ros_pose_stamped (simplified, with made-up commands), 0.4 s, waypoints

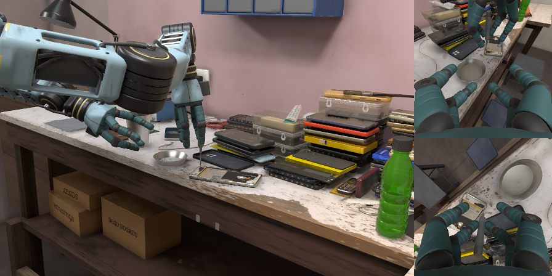R 576 -179 790, 6 -13 -99, 55 83 -8, 44, tips 19 -30 131, 19 30 131, -19 10 129, -19 -14 131. L 514 -62 778, 52 -74 -42, -82 -57 0, 87, tips 19 52 131, 19 -51 131, -19 -18 131, -19 18 131. Camera -100 -897 1070, 68 68 -27, 71 -71 1
right_pose: {position: {x: 0.5759, y: -0.1791, z: 0.7901}, orientation: {x: 0.287, y: 0.955, z: -0.055, w: 0.049}}
right_gripper: {position: 0.0437}
right_thumb: {thumb_x: 0.0187, thumb_y: -0.0300, thumb_z: 0.1313}
right_index: {index_x: 0.0186, index_y: 0.0299, index_z: 0.1313}
right_middle: {middle_x: -0.0186, middle_y: 0.0096, middle_z: 0.1287}
right_ring: {ring_x: -0.0186, ring_y: -0.0142, ring_z: 0.1311}
left_pose: {position: {x: 0.5138, y: -0.0618, z: 0.7776}, orientation: {x: 0.749, y: -0.389, z: 0.476, w: 0.247}}
left_gripper: {position: 0.0865}
left_thumb: {thumb_x: 0.0186, thumb_y: 0.0515, thumb_z: 0.1309}
left_index: {index_x: 0.0186, index_y: -0.0512, index_z: 0.1309}
left_middle: {middle_x: -0.0186, middle_y: -0.0184, middle_z: 0.1310}
left_ring: {ring_x: -0.0186, ring_y: 0.0180, ring_z: 0.1311}

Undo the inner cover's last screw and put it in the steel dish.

right_pose: {position: {x: 0.5759, y: -0.1790, z: 0.7861}, orientation: {x: 0.288, y: 0.955, z: -0.053, w: 0.043}}
right_gripper: {position: 0.0439}
right_index: {index_x: 0.0186, index_y: 0.0301, index_z: 0.1312}
right_middle: {middle_x: -0.0186, middle_y: -0.0051, middle_z: 0.1218}
right_ring: {ring_x: -0.0186, ring_y: 0.0039, ring_z: 0.1232}
left_pose: {position: {x: 0.5134, y: -0.0621, z: 0.7776}, orientation: {x: 0.752, y: -0.386, z: 0.474, w: 0.248}}
left_gripper: {position: 0.0864}
left_thumb: {thumb_x: 0.0186, thumb_y: 0.0512, thumb_z: 0.1311}
left_index: {index_x: 0.0186, index_y: -0.0511, index_z: 0.1309}
left_middle: {middle_x: -0.0186, middle_y: -0.0184, middle_z: 0.1304}
left_ring: {ring_x: -0.0186, ring_y: 0.0184, ring_z: 0.1304}
